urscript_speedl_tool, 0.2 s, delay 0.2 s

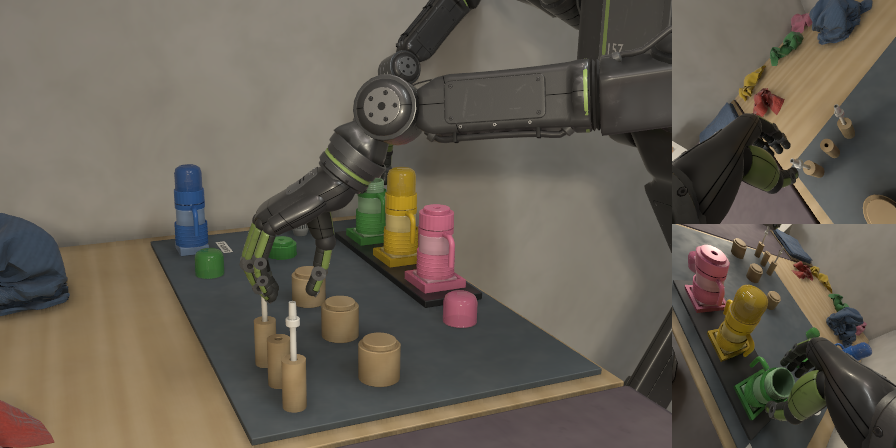R 66 338 1437, 0 100 0, -63 0 -78, 57, tips 16 11 125, 20 83 126, 4 82 125, -12 77 121, -28 79 109. L -51 310 823, -1 100 1, 100 1 2, 29, tips 15 -24 125, 21 -69 126, 4 -69 126, -13 -69 122, -28 -71 109. Base. Camera 470, 0 28 96, 100 1 0

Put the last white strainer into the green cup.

speedl(in_tool([-0.134, 0.037, -0.016, 0.01, -0.02, 0.25]), a=5) # right
rq_move(86) # right
set_thumb([0.000, 0.000, 0.000]) # right
set_index([0.005, 0.002, 0.000]) # right
set_middle([0.000, 0.000, 0.000]) # right
set_ring([0.000, 0.000, 0.000]) # right
set_little([0.000, 0.000, 0.000]) # right
speedl(in_tool([0.000, 0.000, 0.000, 0.00, 0.00, 0.00]), a=5) # left
rq_move(176) # left
set_thumb([0.000, 0.000, 0.000]) # left
set_index([0.000, 0.000, 0.000]) # left
set_middle([0.000, 0.000, 0.000]) # left
set_ring([0.000, 0.000, 0.000]) # left
set_little([0.000, 0.000, 0.000]) # left
set_base([0.000, 0.000, 0.00])
